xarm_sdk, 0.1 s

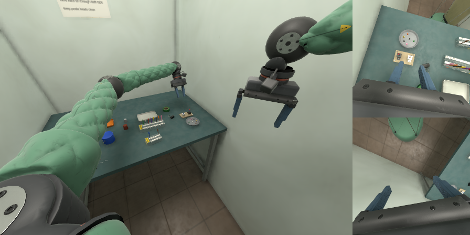R 541 -41 1151, 0 0 -100, 0 100 0, 110. L 933 398 963, -31 -39 -86, -79 62 0, 40. Camera 142 42 1386, 72 36 -59, 45 -89 0
right.set_servo_cartesian([541.3, -40.6, 1151.1, -179.9, -0.1, -179.9])
right.set_gripper_position(850)
left.set_servo_cartesian([933.3, 398.1, 963.3, 179.7, -30.2, -127.9])
left.set_gripper_position(310)

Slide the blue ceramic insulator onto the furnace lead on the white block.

right.set_servo_cartesian([541.3, -40.4, 1150.7, -179.9, 0.0, -180.0])
left.set_servo_cartesian([933.8, 398.8, 965.3, 179.7, -30.2, -127.9])
